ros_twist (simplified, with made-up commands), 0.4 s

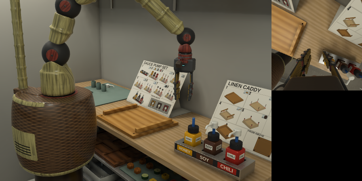R 361 -504 227, 0 0 -100, 18 -98 0, 46. Base. Camera -937 -1148 664, 78 56 -28, 58 -82 0

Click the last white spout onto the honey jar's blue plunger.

twist: {linear: {x: 0.119, y: 0.204, z: -0.016}, angular: {x: -0.01, y: 0.01, z: 0.41}}
gripper: {position: 0.046}
cmd_vel: {linear: {x: 0.000, y: 0.000}, angular: {z: 0.000}}
